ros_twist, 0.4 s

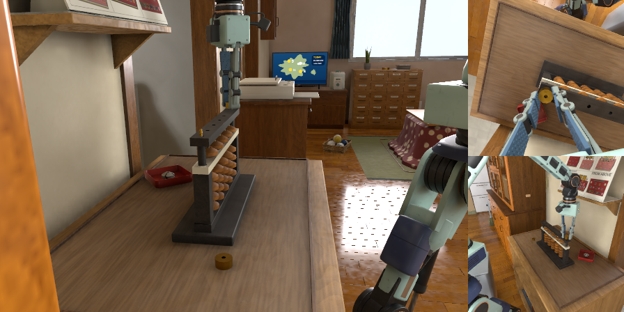R 365 -426 222, 0 0 -100, 15 99 0, 27. Base. Camera 846 346 339, -51 -81 -27, -84 54 -2

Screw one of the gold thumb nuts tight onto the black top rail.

twist: {linear: {x: -0.001, y: -0.003, z: 0.000}, angular: {x: 0.01, y: 0.00, z: -2.25}}
gripper: {position: 0.017}
cmd_vel: {linear: {x: 0.000, y: 0.000}, angular: {z: 0.000}}
